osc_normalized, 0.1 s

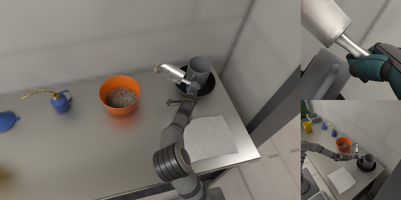R 623 -126 144, 66 -36 -66, 43 -55 72, 0, tips 31 68 70, 17 34 55, 4 36 56. Camera 75 217 963, 52 -13 -84, -24 -97 0

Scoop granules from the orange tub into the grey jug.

[-0.032, -0.145, 0.002, -0.021, -0.016, -0.066, 1.00, 0.000, 0.000, 0.000, 0.000, 0.000, 0.000, 0.000, 0.000, 0.000]
